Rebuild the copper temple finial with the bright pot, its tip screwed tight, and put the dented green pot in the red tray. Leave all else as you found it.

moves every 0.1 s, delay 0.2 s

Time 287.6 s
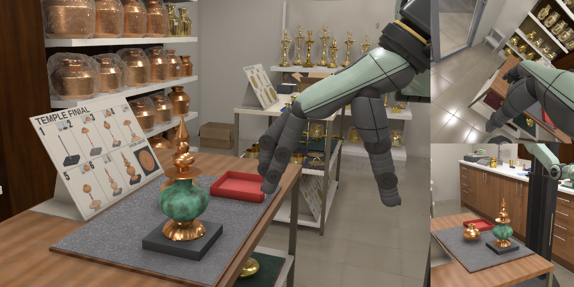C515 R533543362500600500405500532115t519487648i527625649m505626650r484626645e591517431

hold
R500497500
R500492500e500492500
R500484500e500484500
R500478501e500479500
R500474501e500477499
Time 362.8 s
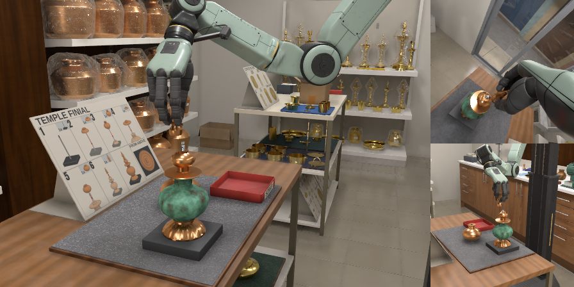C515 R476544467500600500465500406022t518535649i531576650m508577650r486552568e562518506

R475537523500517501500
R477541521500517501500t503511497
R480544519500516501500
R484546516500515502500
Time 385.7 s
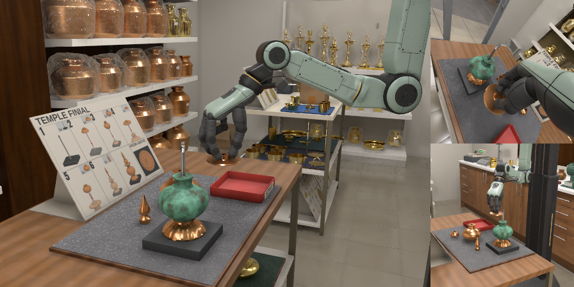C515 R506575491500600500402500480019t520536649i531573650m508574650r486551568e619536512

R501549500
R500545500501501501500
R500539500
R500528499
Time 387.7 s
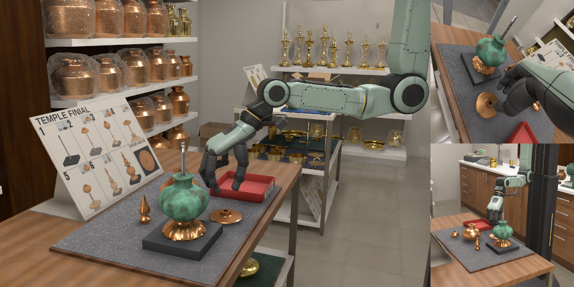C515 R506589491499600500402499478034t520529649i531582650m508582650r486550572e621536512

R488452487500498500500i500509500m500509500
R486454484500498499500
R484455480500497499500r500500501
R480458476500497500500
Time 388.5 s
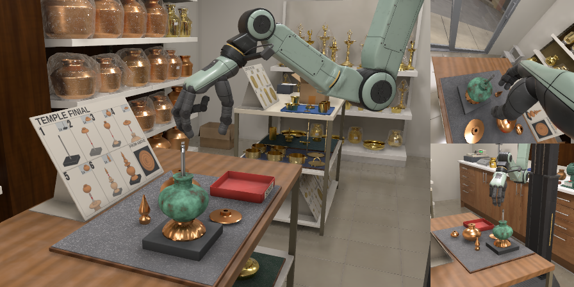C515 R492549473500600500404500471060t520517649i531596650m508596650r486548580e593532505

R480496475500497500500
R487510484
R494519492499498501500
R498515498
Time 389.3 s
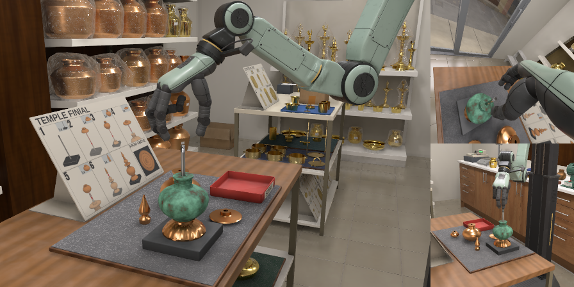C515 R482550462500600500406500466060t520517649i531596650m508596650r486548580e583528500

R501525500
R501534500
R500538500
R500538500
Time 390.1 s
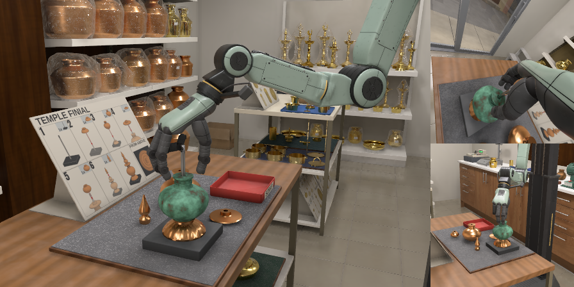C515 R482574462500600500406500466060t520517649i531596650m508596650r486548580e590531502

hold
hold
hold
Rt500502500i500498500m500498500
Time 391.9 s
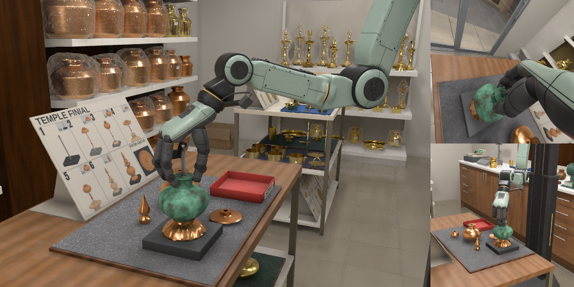C515 R482576462500600500406500466034t519527649i531580650m508580650r486548580e590531502

R500486500i499493499m500496499r500500496
R499473500t501510498r500500497
R499460500t501512498m500495499r500500497
R500453500t501513497i499492498m500495498r500501497
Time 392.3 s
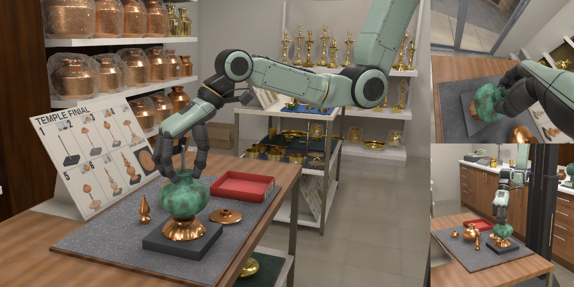C515 R482571462500600500406500466032t519528649i531579650m508580650r486549574e590531502

R500451499r500501497
R500452499r500501497
R500451500r500501497
R500451500
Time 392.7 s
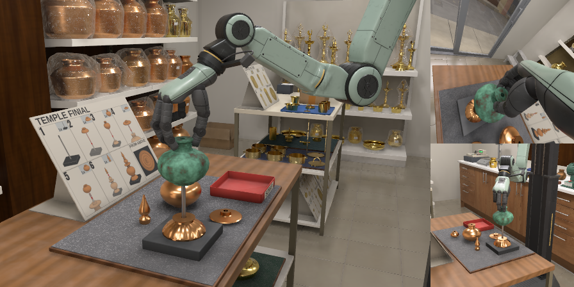C515 R482550462499600500406499466031t519529648i531579650m508580649r486550570e584529500

R500454501500501499500
R502458504500502499500r500501499
R507472514501504499500
R512488526501507500500
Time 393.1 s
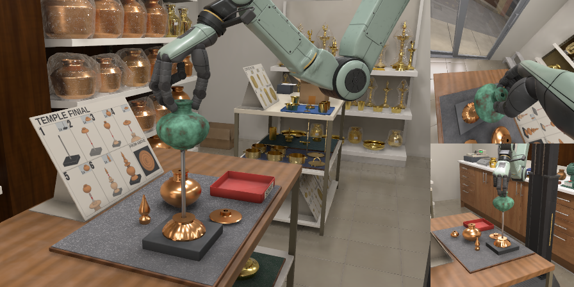C515 R483531463500600500405499467031t519529648i531579650m508580649r486551568e576525498

R518504536500509500500
R521514542500509499500
R522521544500509499500
R521524542500510500500
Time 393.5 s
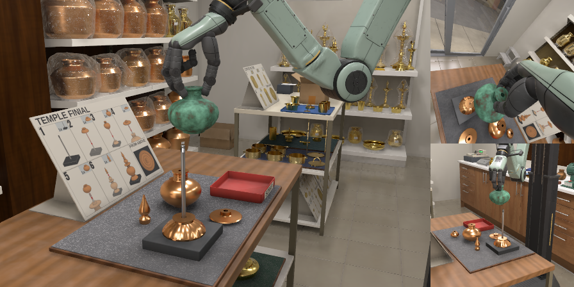C515 R490531477500600500402500479031t519529648i531579650m508580649r486551568e583529503

R520525541501509500500
R520525540501509500500
R520526540501509500500
R520527540501509499500
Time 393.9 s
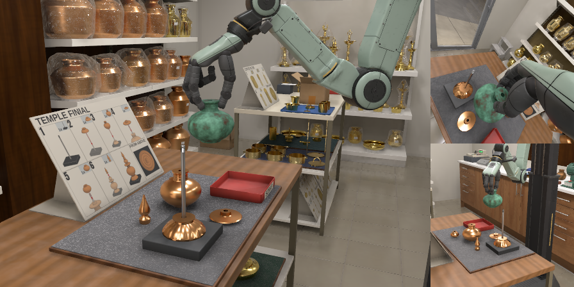C515 R499542496499600500400499493031t519530648i531579650m508580649r486551568e599534510

R520527541500509499500
R520526540500509500500
R520526540501509500500
R520527540501509500500
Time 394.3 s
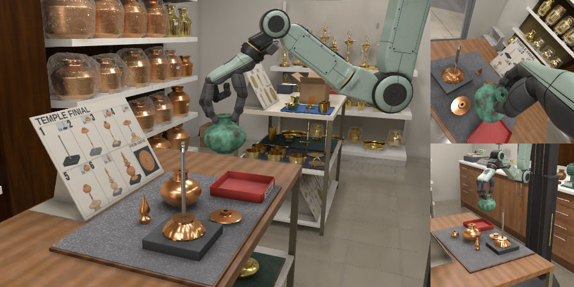C515 R508554514500600499400500507031t519530648i531579650m508580649r486551568e615536512

R520528539501508500500
R520529538501508500500
R518530537501509500500
R516530533501508500500
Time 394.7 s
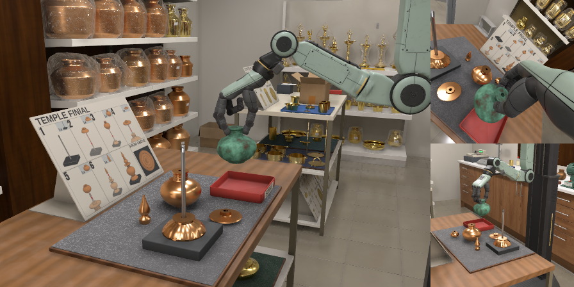C515 R517567531500600499402500520031t519530648i531579650m508580649r486551568e627536510

R511527523501506500500
R506521512501504500500
R502511504
hold
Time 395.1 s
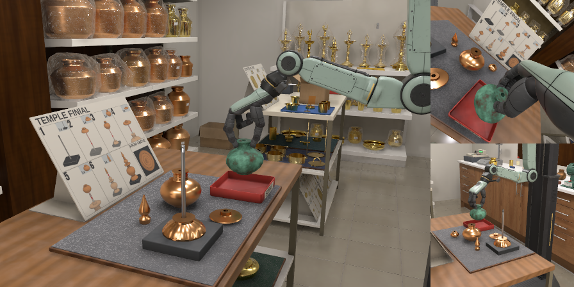C515 R522579542500600499404500529030t519530648i531579650m508580649r486551568e631535507

R500499500
hold
R500501500
R500507500
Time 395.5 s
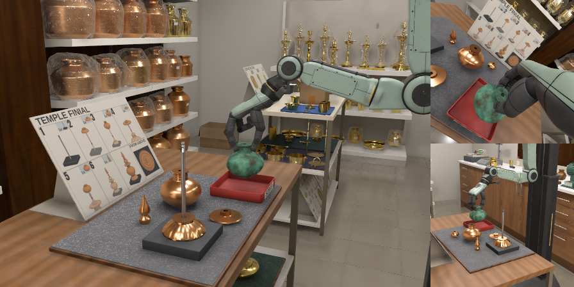C515 R522580542500600500404500530030t519530648i531579650m508580649r486551568e632535507

R500514500
R500519500
R500519500
R501515500
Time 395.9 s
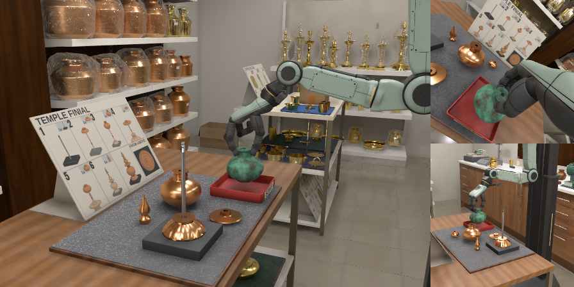C515 R522586542500600500404500530030t519530648i531579650m508580649r486551568e632535507

R501509500
R500504500
hold
hold
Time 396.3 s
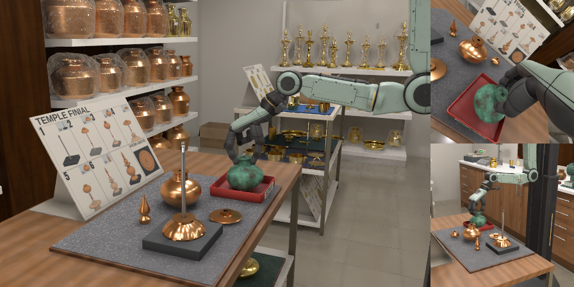C515 R522591542500600500404500530030t519530648i531578650m508580649r486551568e633535507

R500502500500499500500t500506499i499496499m500498499
Rt500501500i500500501m500500501
R500501500500498500500t500499500i500501500m500501500
Ri500501500m500501500
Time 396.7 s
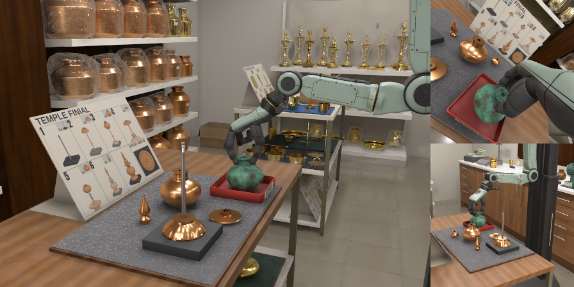C515 R522591542500600500404500529031t519529648i531579651m508580649r486551568e633535507

R500500500500499500500t500499500m500501500
R500500500500498500500i500502500m500502500
Rt500496500i500505500m500505500r500500501
R500498500500499500500t500491500i500511499m500509500r500498506
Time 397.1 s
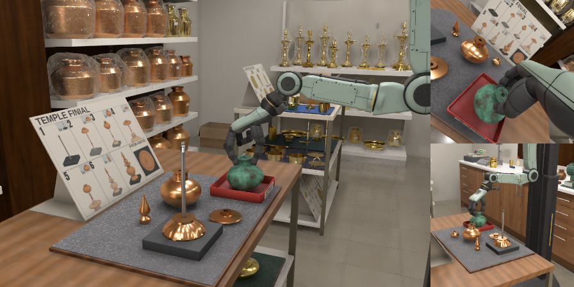C515 R522591542500600500403500526035t519527648i531580651m508581649r486551568e633535507

R499488500t500486500i500513500m500512501r500499506
R497479499500499500500t501486500i499511500m500510501r500499507
R489477493500497500500t500495500r500499506
R479480487500496499500t500502500m500502500r500499505
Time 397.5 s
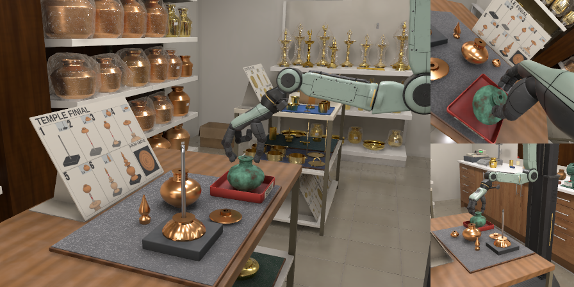C515 R522586542499600500403499525061t519514648i531594650m508594650r486550574e632535507

R468486481500495499500t500505501r500499503
R461493477500495500500t500504501
R459496475500495500500t500502500
R459497475499494500500
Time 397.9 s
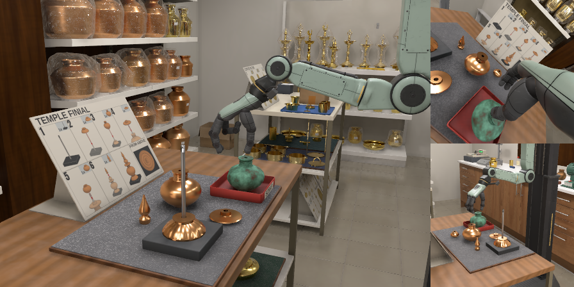C515 R509580534500600501402500518061t520516649i530596650m508596650r486548579e621536511

R459498475499494501500
R459499475500495501500
R459501475500495501500
R461504477499494501500
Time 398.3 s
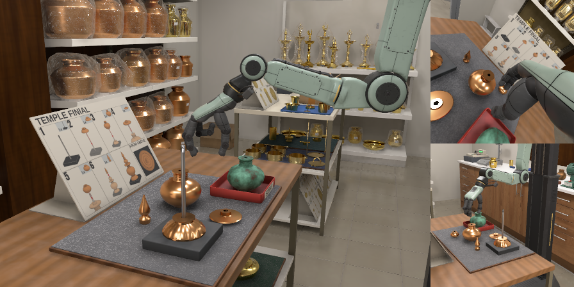C515 R490579523501600501400501509060t520517649i530596650m508596650r486548579e605535514

R470509482499495501500
R481512488500497501500
R492508494500498501500
R498502500
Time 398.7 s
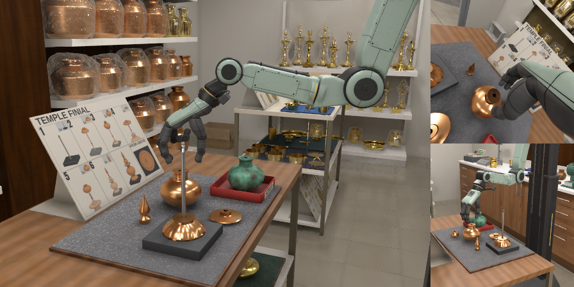C515 R477583515501600501400501502060t520517649i530596650m508596650r486548579e593532513

hold
hold
R500510500
R500519500
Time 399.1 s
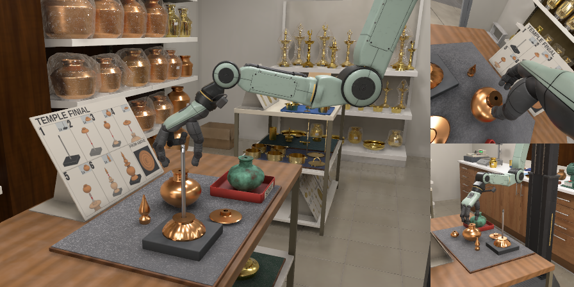C515 R476583514500600501400500502060t520517649i530596650m508596650r486548579e592532513

R501519500
R500513501
R500507501
hold
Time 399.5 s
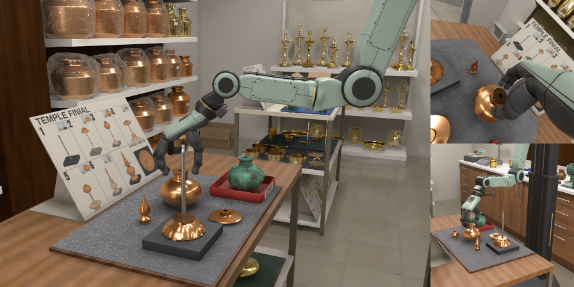C515 R476591515500600501400500502060t520517649i530596650m508596650r486548579e593532513

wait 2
Rt500503500i500497500m500496500
Rt500505500i500495500m500495500
Ri500495500m500495500
Rt500504500i500494500m500495500
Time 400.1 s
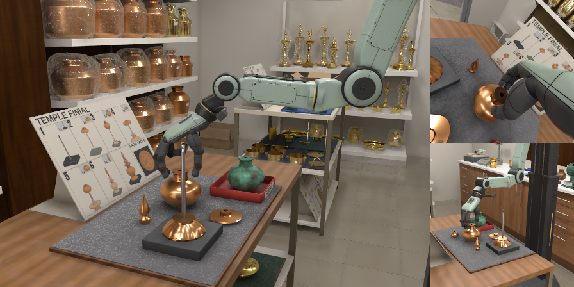C515 R476591515500600501400500502057t520518649i530594650m508593650r486548579e593532513

Rt500504500i500494500m500495500
Rt500504500i500494500m500495500
Rt500504500i500494500m500495500
Rt500504500i500494500m500495500
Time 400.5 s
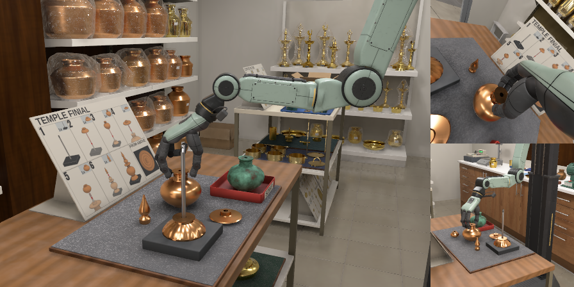C515 R476591515500600501400500502044t520523649i530587650m508587650r486548579e593532513

Rt500504500i500494500m500495500
Rt500505500i500499500m500495500
Rt499500500m500494500
Rt500503499i500496499m500499499
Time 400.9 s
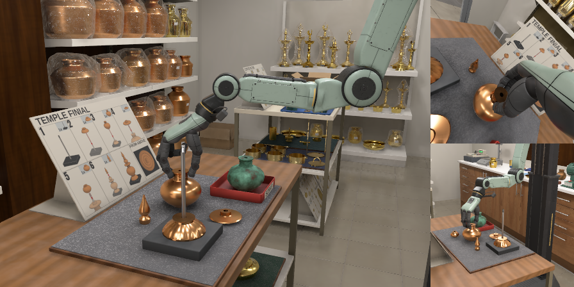C515 R476591515500600501400500502035t520527649i531581651m508581650r486548579e593532513

Rt500507498i500493498m500498498r500500499
Rt500510498i499493498m500498498r500500496
R500492500i499494499m500497499
R500480499t501509499r500500496
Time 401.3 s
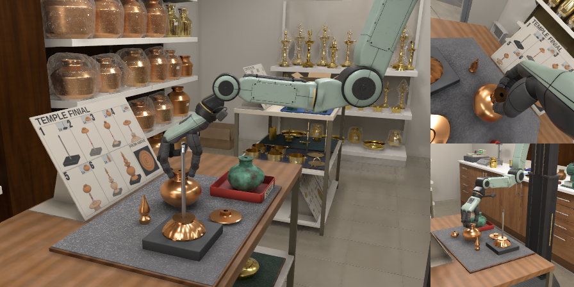C515 R476591515500600501400500502033t520528648i531580650m508580650r486548579e593532513

R500467498500498500500m500496499r500500497
R501456496500497500500t502510499i499493499r500500497
R501450494500497500500t502511498i499493498r500501497
R501450490499496499500t502512497m499495498r500501497
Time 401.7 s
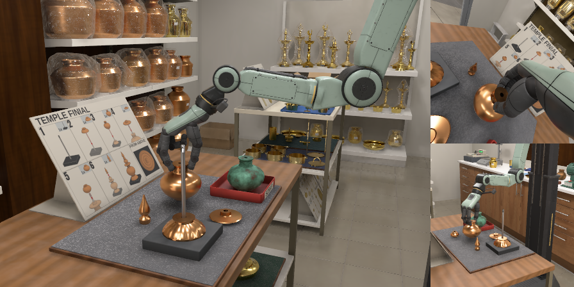C515 R476581514499600501400499500033t519528649i531580650m508579650r486548574e592532513

R501451486499495499500i499493498r500501497
R501452482500495499500r500501497
R502454478500495499500t501511498i499492498
R503457474500495499500
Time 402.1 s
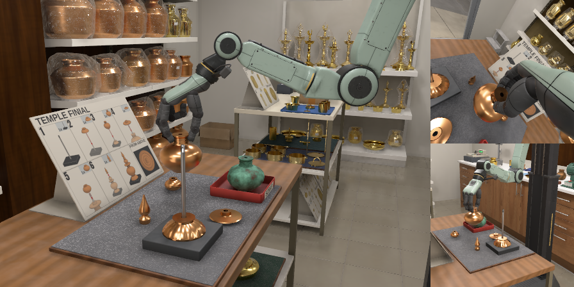C515 R477560509499600500400499494031t520529648i531580650m508579649r486550570e588531513

R504459469500494499500r500502499
R504462465500494499500
R504466462500494500500
R504469459499494500500
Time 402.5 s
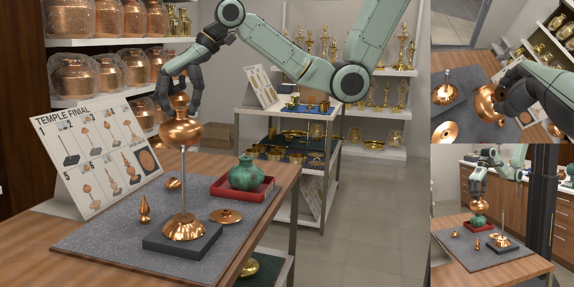C515 R479541497500600501401500486031t520529648i531580650m508579649r486551568e581528509

R505473457499494499500
R505475456500494499500
R505483457500493500500
R505493459499493500500
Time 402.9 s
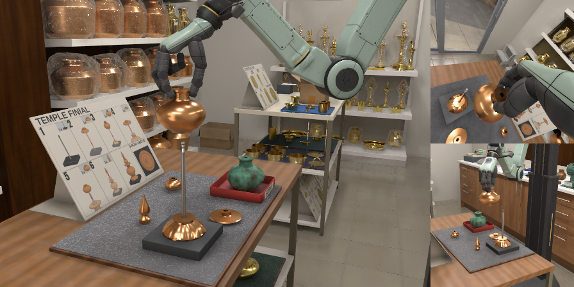C515 R480529479500600501403500477031t519529648i531580650m508579649r486552567e574524502

R504505469499494500500
R503516482499495500500
R502517493
R500508499500499500500
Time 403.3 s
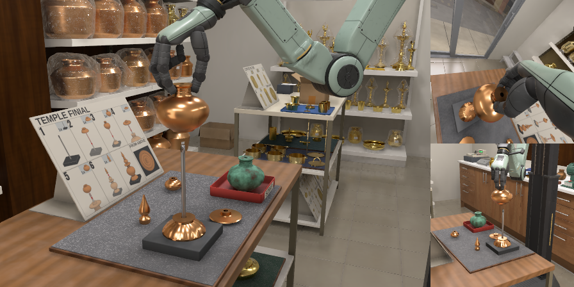C515 R482528463500600501405500468031t520529648i531580650m508579649r486552567e575524497

hold
hold
hold
R500500501498500501500
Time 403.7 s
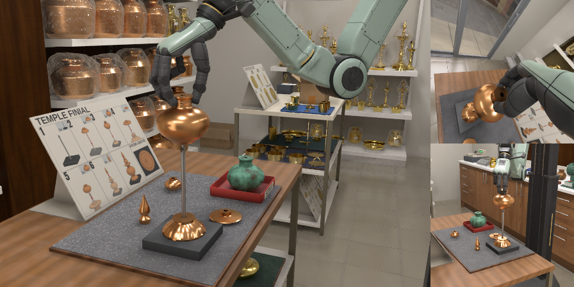C515 R482532462500600501406500466031t520529648i531580650m508578649r486552567e575525498

R500502503497500501500
R500503503
R500502501
R500502500t502511498m501497499
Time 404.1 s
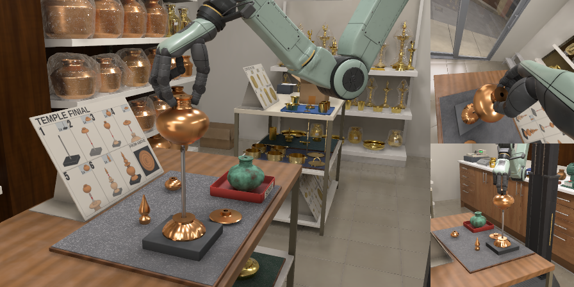C515 R482533462499600498406499466031t520529648i531580650m508578649r486552567e577525499

R500503499
R500503500
R501502501
hold
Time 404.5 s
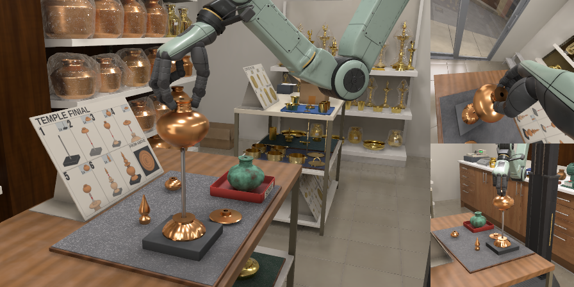C515 R482534462499600498406499466031t520529648i531580650m508578649r486552567e577526499

hold
R500499500
hold
R500501500
R501510500
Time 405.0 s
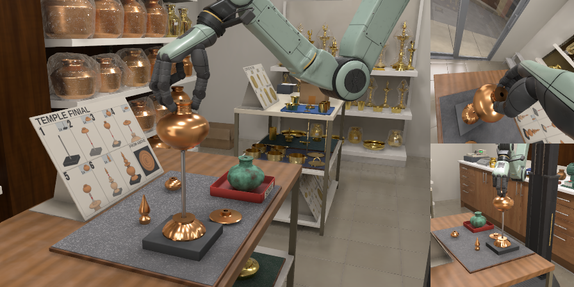C515 R482535462499600498406499466031t520529648i531580650m509578649r486552567e578526499

R501521500
R501530500
R500536500
R500538500
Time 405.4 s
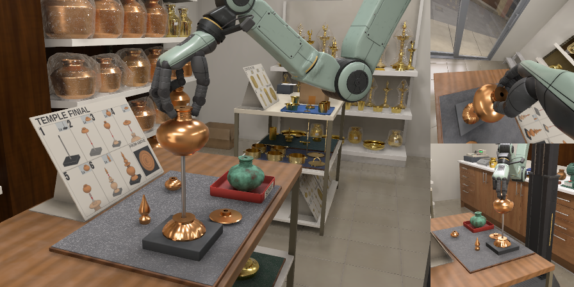C515 R482542462499600498406499466031t520529648i531580650m509578649r486552567e582528500

R501538501
R501539501
R501538500
R501535500
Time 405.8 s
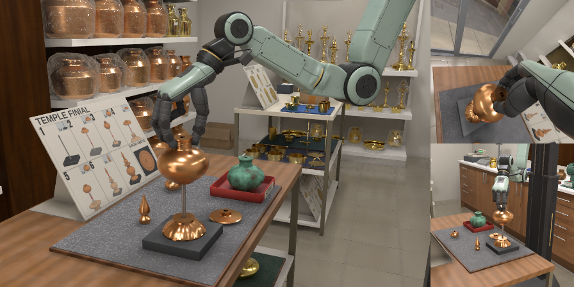C515 R482557462500600498406499466031t520529648i531580650m509578649r486552567e586530502

R500531500
R500523501
R501514501
R501505500
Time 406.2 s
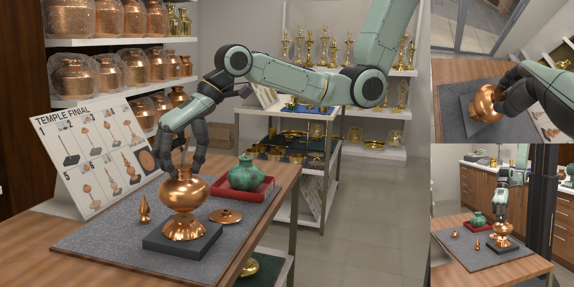C515 R482574462500600498406499466031t520529648i531580650m509578649r486552567e591531503

hold
hold
R500500500
R500501500t501508499i499494499m500498500
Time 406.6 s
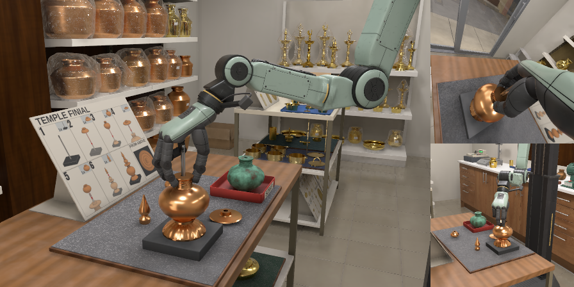C515 R482577462499600498406498466031t520529648i531579650m509578649r486552567e591531503

R500501500500501500500t500503500i500498500m500499500
Rt500499500i500501500m500501500
R500500500500501500500
R500500500500502500500i500501500m500501500
R500499500500502500500t500499500i500501500m500502500
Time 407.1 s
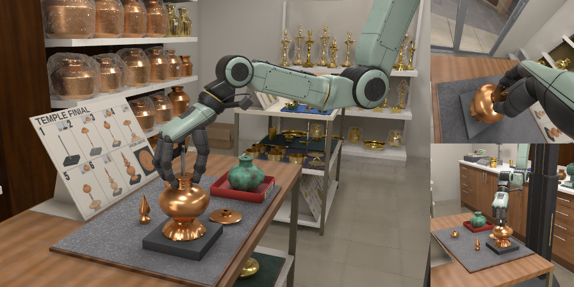C515 R482577462499600498406498467032t520528649i531580650m509579649r486552567e591531503

Rt500498500i500503500m500503500
R500499500500502500500t500493500i500509500m500509500r500498503
R500497500t500490500i500511500m500512501r500497507
R500487500t500492500i499509500r500497508
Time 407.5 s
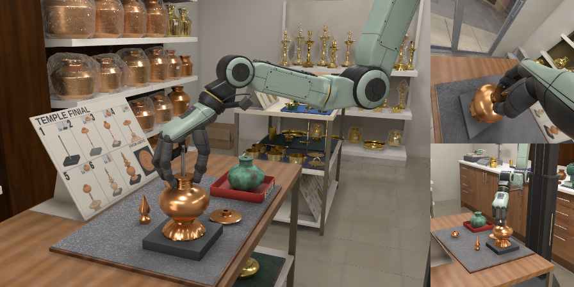C515 R482577463499600498405498469038t520525649i531583650m509582649r486552568e592532503

R500475500t500497500m500505500r500499507
R500461500t500501500r500500505
R501453501m500501500
R503454504500501499500r500500502
